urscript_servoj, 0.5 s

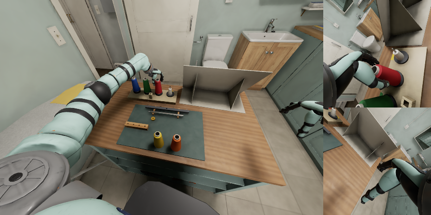R joints 101 95 -92 123 -121 60 -146, 488 -292 233, 0 0 -100, 99 15 0, 81, tips 13 -10 103, 18 89 104, 3 90 105. L joints 74 46 -49 45 100 -65 0, 706 297 126, 0 0 -100, -91 42 0, 54, tips 13 -6 104, 18 -72 105, 3 -73 105. Torso joints 236. Base. Camera 142 30 559, 61 27 -74, 36 -93 -5
servoj([1.7689, 1.6590, -1.5994, 2.1472, -2.1086, 1.0503, -2.5513]) # right
rq_move(0) # right
set_thumb([0.013, -0.010, 0.103]) # right
set_index([0.018, 0.089, 0.104]) # right
set_middle([0.003, 0.090, 0.105]) # right
servoj([1.2858, 0.8059, -0.8524, 0.7900, 1.7471, -1.1387, 0.0050]) # left
rq_move(85) # left
set_thumb([0.013, -0.006, 0.104]) # left
set_index([0.018, -0.072, 0.105]) # left
set_middle([0.003, -0.073, 0.105]) # left
set_torso([0.236])
set_base([0.000, 0.000, 0.0000])

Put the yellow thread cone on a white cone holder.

servoj([1.7715, 1.6611, -1.5981, 2.1496, -2.1077, 1.0531, -2.5523]) # right
servoj([1.3365, 0.9394, -0.8782, 1.0029, 1.8465, -1.2607, 0.1147]) # left
rq_move(83) # left
